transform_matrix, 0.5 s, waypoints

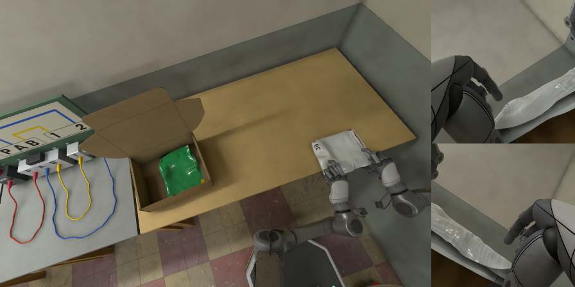R 477 -395 823, 88 11 -47, 47 5 88, 38, tips 13 13 129, 16 88 130, 6 47 81, -11 44 72. L 474 -236 826, 87 -13 -47, -46 7 -88, 38, tips 13 -13 128, 16 -88 130, 7 -47 80, -11 -44 71. Base. Camera 339 206 1693, 43 -1 -90, -28 -95 -12
right matrix: -0.119 0.465 0.877 0.477 0.993 0.052 0.107 -0.395 0.005 0.884 -0.468 0.823; gripper: 0.038; thumb: 0.013 0.013 0.129; index: 0.016 0.088 0.130; middle: 0.006 0.047 0.081; ring: -0.011 0.044 0.072
left matrix: -0.145 -0.464 0.874 0.474 -0.989 0.071 -0.126 -0.236 -0.004 -0.883 -0.470 0.826; gripper: 0.038; thumb: 0.013 -0.013 0.128; index: 0.016 -0.088 0.130; middle: 0.007 -0.047 0.080; ring: -0.011 -0.044 0.071
base: 0.000 0.000 0.000

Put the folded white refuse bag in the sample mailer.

right matrix: -0.119 0.464 0.877 0.481 0.993 0.052 0.108 -0.395 0.004 0.884 -0.467 0.848; gripper: 0.028; thumb: 0.015 0.019 0.122; index: 0.017 0.079 0.123; middle: 0.006 0.047 0.080; ring: -0.011 0.043 0.071
left matrix: -0.144 -0.463 0.875 0.478 -0.990 0.072 -0.125 -0.236 -0.005 -0.884 -0.468 0.848; gripper: 0.028; thumb: 0.015 -0.019 0.122; index: 0.017 -0.079 0.123; ring: -0.011 -0.043 0.071
